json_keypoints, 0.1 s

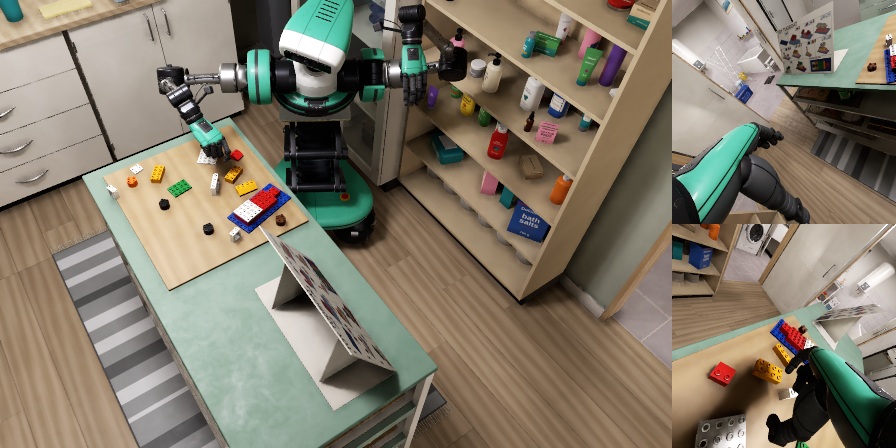R 478 -324 83, 7 0 -100, 64 77 4, 42, tips 15 7 118, 15 86 119, 6 44 74, -10 41 66, -21 39 60. L 424 279 279, 1 0 -100, -100 0 -1, 96, tips 15 12 123, 21 -106 124, 4 -106 125, -13 -107 122, -28 -104 102. Base. Camera 1857 -52 1412, -63 6 -78, 7 100 1
{"right": {"points": [469.6, -323.1, 202.3, 458.2, -347.5, 81.2, 498.3, -299.7, 84.0], "thumb": [14.9, 7.5, 118.5], "index": [15.1, 86.3, 119.2], "middle": [6.2, 43.6, 74.2], "ring": [-9.9, 40.5, 66.2], "little": [-21.3, 39.1, 59.7]}, "left": {"points": [423.2, 278.2, 398.7, 366.1, 278.5, 278.3, 482.0, 278.7, 279.1], "thumb": [15.1, 12.1, 123.0], "index": [21.1, -105.7, 124.2], "middle": [4.0, -106.2, 125.3], "ring": [-12.5, -106.9, 121.5], "little": [-28.1, -104.4, 102.2]}, "base": [0.0, 0.0, 0.000]}

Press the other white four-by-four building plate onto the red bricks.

{"right": {"points": [435.6, -346.1, 201.0, 427.2, -375.3, 80.8, 449.8, -316.8, 81.3], "thumb": [14.6, 7.0, 118.7], "index": [15.2, 86.6, 119.1], "middle": [6.2, 42.8, 74.2], "ring": [-10.0, 41.0, 66.3], "little": [-20.5, 38.6, 59.7]}, "left": {"points": [423.4, 278.3, 398.6, 366.2, 278.5, 278.2, 482.2, 278.8, 279.0], "thumb": [15.1, 12.0, 123.1]}, "base": [-0.1, -0.1, 0.000]}
